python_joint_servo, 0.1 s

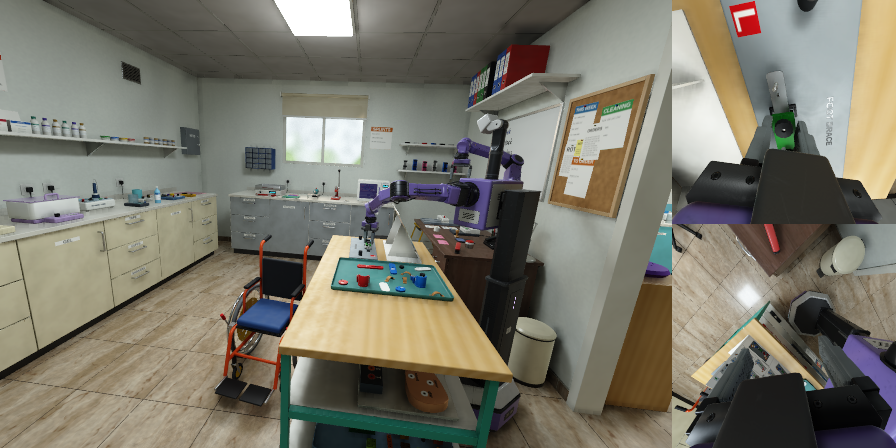R joints 155 52 65 112 89 129 -100, 361 -200 461, 0 0 -100, -94 -35 0, 94. L joints 98 65 59 90 -65 -78 167, 511 409 60, 1 0 -100, 85 53 1, 33. Torso joints 823. Base. Camera -731 1505 523, 81 -55 -22, -55 -83 5
right.servo_j([2.703, 0.904, 1.137, 1.953, 1.552, 2.254, -1.746])
right.gripper.move(0.094)
left.servo_j([1.705, 1.139, 1.030, 1.563, -1.127, -1.356, 2.907])
left.gripper.move(0.033)
torso.move(0.823)
base.move(0.000, 0.000, 0.000)

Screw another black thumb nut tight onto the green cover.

left.servo_j([1.697, 1.141, 1.041, 1.561, -1.128, -1.360, 2.759])
left.gripper.move(0.000)
